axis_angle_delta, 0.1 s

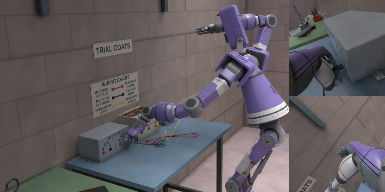R 389 -89 681, 77 61 -16, 61 -79 -6, 96, tips 15 -12 123, 21 106 124, 4 106 125, -13 107 122. L 569 537 38, 32 -1 -95, -4 -100 0, 0, tips 19 -37 105, 19 -59 107, 7 -45 63, -10 -43 56. Base. Camera -595 2048 784, 55 -80 -23, -83 -56 -5

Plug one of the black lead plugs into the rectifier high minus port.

right position: 0.1 0.0 0.0
left position: 0.3 -0.1 0.0; rotation: -0.34 -0.71 -0.61 0.2; gripper: 0.0; thumb: 0.3 -1.7 -0.9; index: 0.2 1.7 -1.0; middle: 0.0 0.0 0.0; ring: 0.0 0.0 0.0
base: 0.0 0.0 0.0
